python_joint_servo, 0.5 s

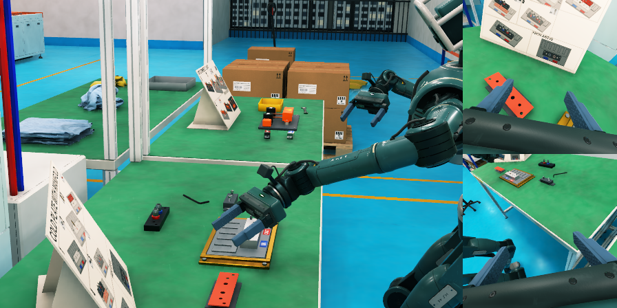R joints -17 65 30 121 -64 75 -49, 365 -287 192, 29 77 -57, 94 -35 0, 110. L joints 58 93 -82 103 15 -55 -80, 447 646 111, 57 67 -47, 76 -64 0, 88. Torso joints 354. Base. Camera -49 1815 626, 37 -89 -26, -92 -39 2
right.servo_j([-0.293, 1.129, 0.523, 2.111, -1.119, 1.304, -0.859])
right.gripper.move(0.110)
left.servo_j([1.011, 1.622, -1.424, 1.799, 0.260, -0.951, -1.397])
left.gripper.move(0.088)
torso.move(0.354)
base.move(0.000, 0.000, 0.000)

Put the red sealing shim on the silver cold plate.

left.servo_j([1.034, 1.293, -1.352, 1.428, 0.387, -1.507, -1.247])
